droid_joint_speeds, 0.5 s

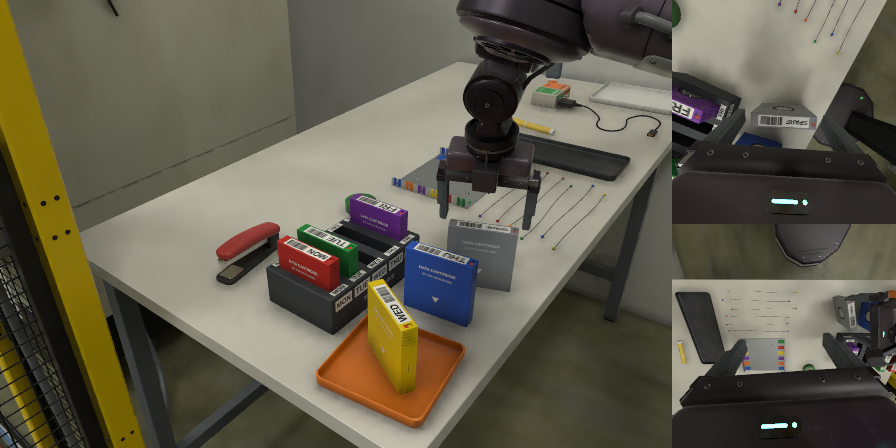R joints 146 41 -130 108 -80 38 146, 454 -232 308, 0 0 -100, 0 100 0, 110. L joints 106 14 -114 94 -57 14 -84, 486 -30 123, 5 -21 -98, -97 -25 0, 110. Torso joints 716. Camera 239 697 550, 50 -70 -51, -82 -56 -4

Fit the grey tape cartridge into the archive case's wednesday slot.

[0.00, 0.00, 0.00, 0.00, 0.00, 0.00, 0.00, 0.00, -0.16, -0.04, -0.08, -0.07, 0.10, -0.12, -0.02, 0.00, 0.000]
